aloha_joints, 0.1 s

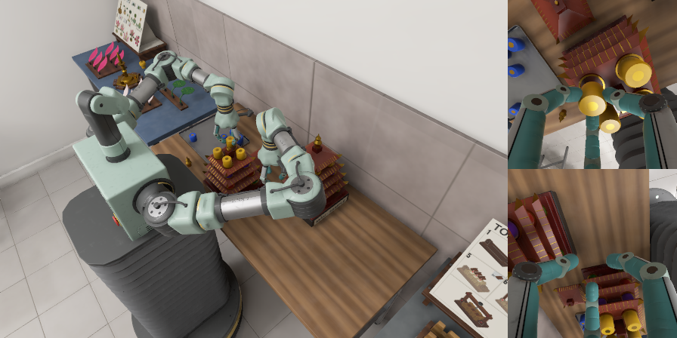R joints 108 45 -96 117 -112 109 81, 428 -199 248, 0 0 -100, -71 70 0, 41, tips 0 -29 146, 25 14 147, -25 14 147. L joints 102 27 -94 110 -113 106 -40, 444 81 223, 0 0 -100, 3 -100 0, 30, tips 0 23 145, 20 -11 145, -20 -11 146. Torso joints 355. Base. Camera -65 -787 1118, 39 56 -73, 78 -63 -6
[1.779, 0.464, -1.643, 1.914, -1.979, 1.853, -0.691, 0.21, 0.000, 0.023, 0.145, 0.020, -0.011, 0.145, -0.020, -0.011, 0.146, 1.877, 0.779, -1.681, 2.046, -1.948, 1.910, 1.420, 0.29, 0.000, -0.029, 0.146, 0.025, 0.014, 0.147, -0.025, 0.014, 0.147, 0.355, 0.000, 0.000, 0.000]

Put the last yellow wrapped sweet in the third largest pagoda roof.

[1.759, 0.465, -1.652, 1.917, -1.994, 1.837, -0.681, 0.10, 0.000, 0.006, 0.137, -0.002, 0.002, 0.133, 0.003, 0.002, 0.133, 1.877, 0.779, -1.681, 2.045, -1.948, 1.910, 1.420, 0.29, 0.000, -0.028, 0.146, 0.025, 0.014, 0.147, -0.025, 0.014, 0.147, 0.355, 0.000, 0.000, 0.000]
